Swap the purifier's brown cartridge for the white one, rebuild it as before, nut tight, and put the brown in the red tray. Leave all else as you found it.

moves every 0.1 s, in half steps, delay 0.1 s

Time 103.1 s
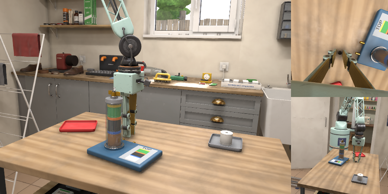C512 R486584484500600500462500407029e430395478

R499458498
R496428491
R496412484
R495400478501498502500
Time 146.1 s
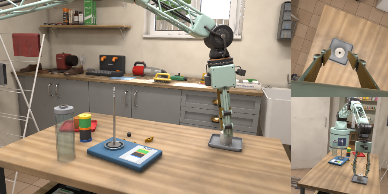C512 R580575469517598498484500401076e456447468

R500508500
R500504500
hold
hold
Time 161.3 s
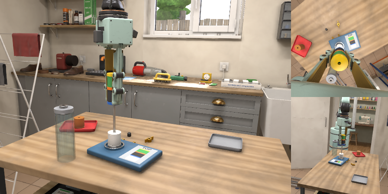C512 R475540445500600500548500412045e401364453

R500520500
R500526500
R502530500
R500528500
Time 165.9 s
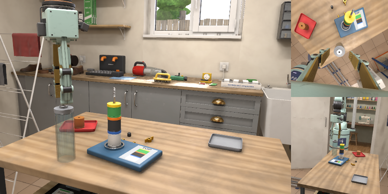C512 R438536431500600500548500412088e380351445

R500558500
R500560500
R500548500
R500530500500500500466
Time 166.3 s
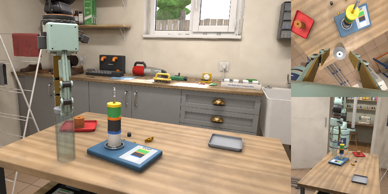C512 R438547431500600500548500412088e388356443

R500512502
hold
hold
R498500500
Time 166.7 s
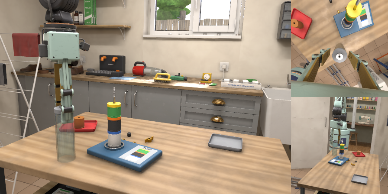C512 R438551431500600500548500412070e391358442

hold
hold
hold
R500502500500500500494
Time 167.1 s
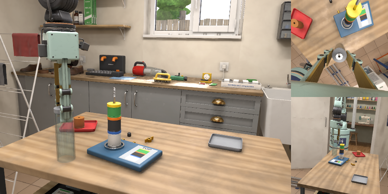C512 R438551431500600500548500412057e391358442

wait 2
R500486500
R502466500
R505440503
R513420505
R525406508500498500500
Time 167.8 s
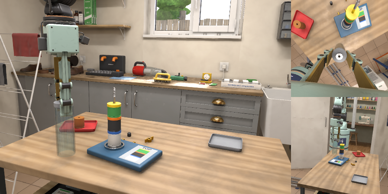C512 R438542431500600500548500412057e382352445

R536400513
R545402517500498500500
R551404519500498500500
R555408520
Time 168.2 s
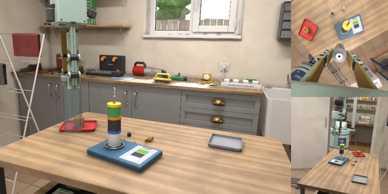C512 R446521434500600500550500413057e371346450

R559410521502498500500
R565414522502496499500
R566416523
R568422525500498498500
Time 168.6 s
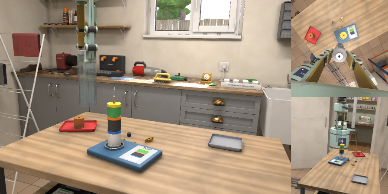C512 R459502439499600500551500414057e368344454

R569432528
R564454524
R553478519
R534510513
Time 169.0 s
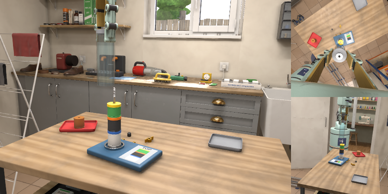C512 R472489444499600500552500414057e372346456

R517534506500498498500
R508552502
R502558500
R500552500
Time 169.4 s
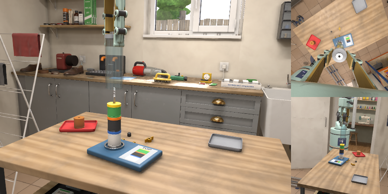C512 R475495445499600500553500415057e377348456

R500536500
R498518500
hold
hold
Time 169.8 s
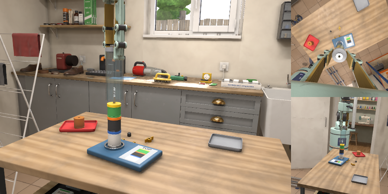C512 R476504445500600500553500415057e381350456

hold
R502508500
R500516500
R500522500
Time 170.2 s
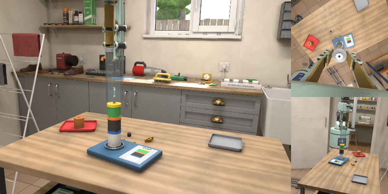C512 R476505445500600500553500415057e382351455

R500524500
R500538500
R500556500
R500572500
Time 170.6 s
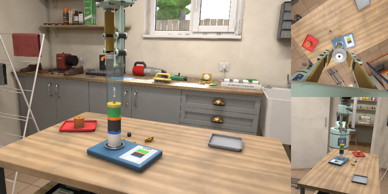C512 R476511445500600500553500415057e384353455

R500578500
R500568500
R500552500
R500532500
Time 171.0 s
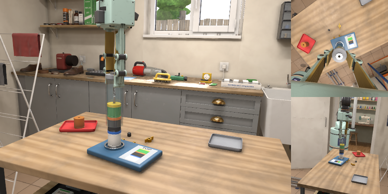C512 R476528445499600500553500415057e395360454

R500520500
R498512500
R498510500
R500514500
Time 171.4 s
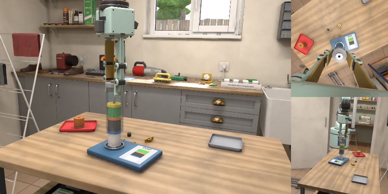C512 R476533445500600500553500415057e396361454

R502518500
R502518500
R500514500
R498514500
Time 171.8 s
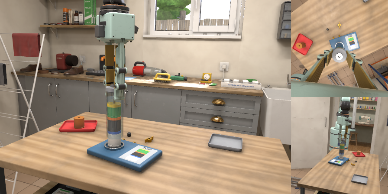C512 R476536445499600500552500415057e399363454

R498520500
R500526500
R500530500
R500526500
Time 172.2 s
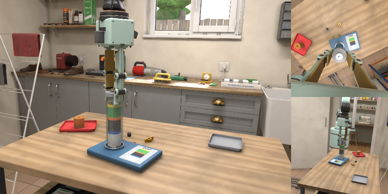C512 R476541445500600500553500415057e403366453

R500520500
R500508500
hold
hold
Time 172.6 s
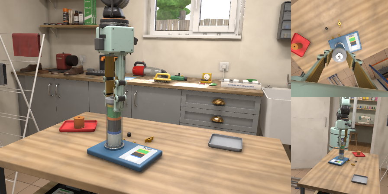C512 R476545445500600500553500415057e404367453

R500500500500500500514
hold
hold
hold
hold
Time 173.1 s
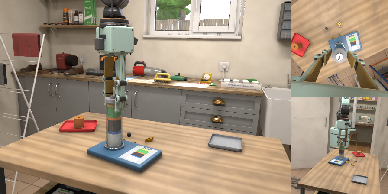C512 R476545445500600500553500415071e404367453

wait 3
R510512509500502500517
R524526520500504500500
R541544533500506500500
R551554544500508500467
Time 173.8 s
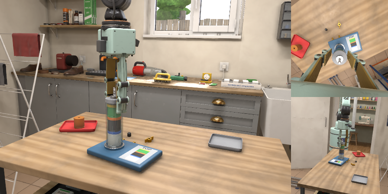C512 R479549448499600500551500414075e410372455

R558562549500510498500
R563566553500512498500
R563566553501512496500
R563566553501512496500
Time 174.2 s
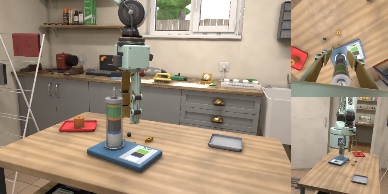C512 R491562458498600500544501410055e423385461

R562562550501510496500
R556558547501508496500
R543544535501506496500
R529530524
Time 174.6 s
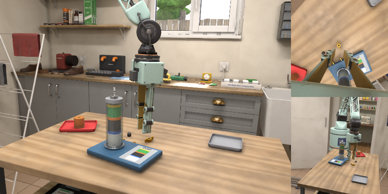C512 R502574467498600500538500407038e431396467

R516512512501502494500
hold
R500498500
hold
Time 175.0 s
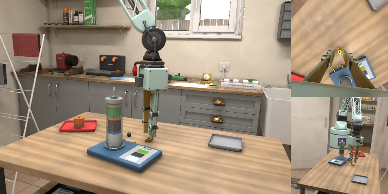C512 R506577471500600500536500407038e434400469

hold
hold
R498506500500494500500
R498516500500490500500
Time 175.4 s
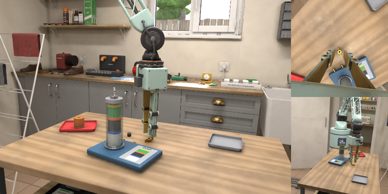C512 R506577471500600500536500407038e434400468

R500522500500490500500
R502522500500494500500
R500518500
R500514500500498500462
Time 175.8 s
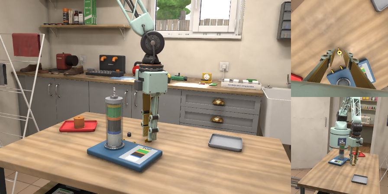C512 R506582471500600500542500409038e436403468

R500508500
R500504500
hold
hold
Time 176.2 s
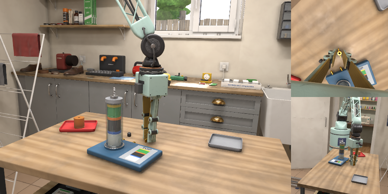C512 R506583470500600500543500410018e437404468

hold
hold
hold
R500480500
R500454500
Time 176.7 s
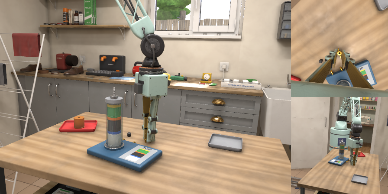C512 R506583470500600500543500410017e437404468

R497420497
R493402494
R486390488
R482388483
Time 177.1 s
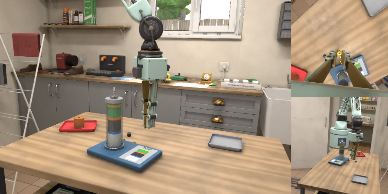C512 R505563469501600500543499410017e426389467

R473392477
R466394471
R457400465
R449406458
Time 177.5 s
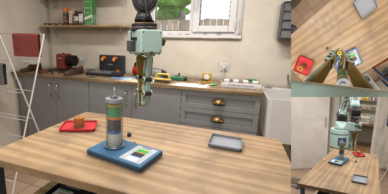C512 R499543465502600500543499410017e416377465

R440416450
R434426442
R427444438
R427462438
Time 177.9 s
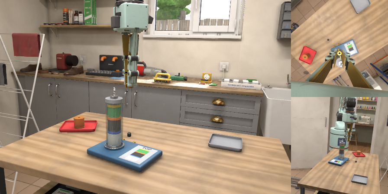C512 R484525452502600501543500410017e396360458

R442488453
R465510469
R485514486
R495506495
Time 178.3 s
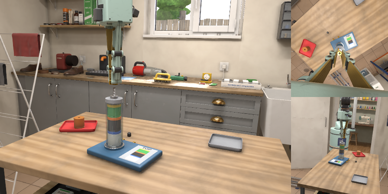C512 R475524445500600501543500410017e391357454

hold
hold
hold
hold
R500506500
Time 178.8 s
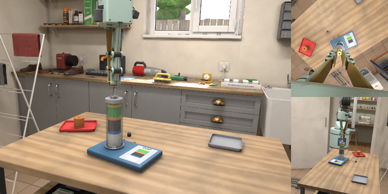C512 R475524445500600500543500410017e391357454

R500512500
R502516499
R500518500
R500522500
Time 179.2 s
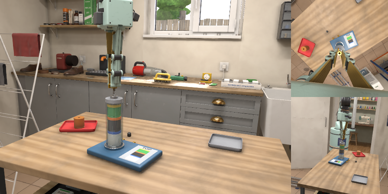C512 R476527445500600500543500410017e393359454

R500524500
R500520500
R500514500
hold
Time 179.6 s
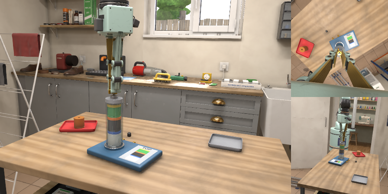C512 R476531445500600500543500410018e396360454

R500502500
hold
hold
R500502500500534500500
R500502500500568500500
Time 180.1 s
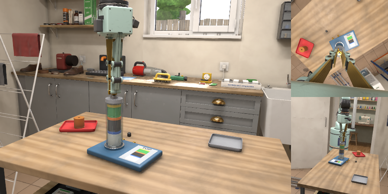C512 R475532445500600500540500409017e396360454

R500502500500582500500
R500502500500582500500
R500502500500582500510
R500502500500560500500
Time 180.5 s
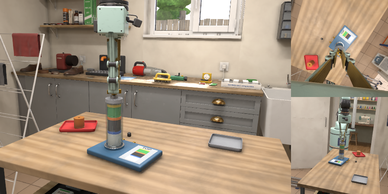C512 R475532445500600500482500402017e396360454

R500502500500528500500
hold
hold
R514500495
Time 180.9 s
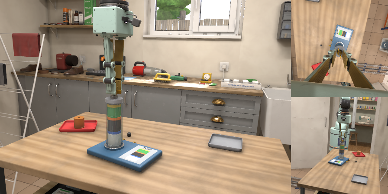C512 R476532445500600500462500407028e396361454

R536500486
R548502479
R546502481500500500472
R532500487
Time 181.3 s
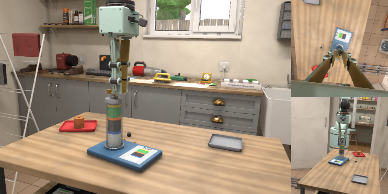C512 R483532442499600500462500407028e401365452

R518500494
hold
hold
hold
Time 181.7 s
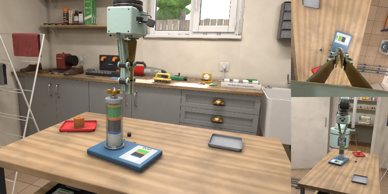C512 R486532440499600500462500407001e402366451

hold
hold
R488500474
R472500456
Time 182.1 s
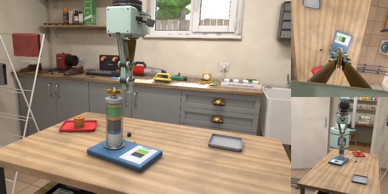C512 R486532440500600500462500407000e401365451

R448500470
R429500505
R421498534
R431498545
